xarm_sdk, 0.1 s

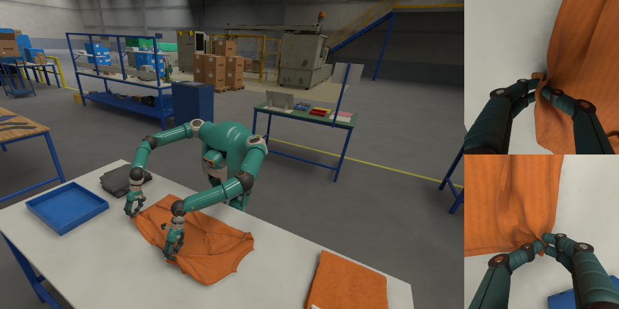R 604 -176 45, 25 3 -97, 96 10 25, 0, tips 0 -6 141, 12 9 144, -12 10 144. L 644 200 47, 26 3 -97, -96 -10 -26, 0, tips 0 8 142, 12 -8 144, -12 -9 144. Base. Camera 1054 790 909, -73 -52 -45, -60 80 5
right.set_servo_cartesian([603.6, -176.4, 44.8, 165.2, -0.4, 96.1])
right.set_gripper_position(0)
right.move_thumb(0.0, -6.0, 140.9)
right.move_index(11.5, 8.5, 144.3)
right.move_middle(-11.5, 10.4, 144.5)
left.set_servo_cartesian([644.1, 199.7, 47.3, -164.9, -0.1, -83.8])
left.set_gripper_position(0)
left.move_thumb(0.0, 7.8, 141.6)
left.move_index(11.5, -8.1, 144.3)
left.move_middle(-11.5, -8.6, 144.4)
base.move(0.0, 0.0, 0.0)

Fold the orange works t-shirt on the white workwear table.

right.set_servo_cartesian([604.4, -176.5, 45.7, 164.9, -0.3, 96.1])
right.move_thumb(0.0, 14.0, 128.9)
right.move_index(11.5, -8.4, 135.9)
right.move_middle(-11.5, -8.4, 135.8)
left.set_servo_cartesian([644.8, 199.1, 47.4, -164.9, -0.2, -83.9])
left.move_thumb(0.0, -13.2, 129.3)
left.move_index(11.5, 9.8, 135.3)
left.move_middle(-11.5, 9.6, 135.2)
base.move(-0.2, 0.0, 0.0)
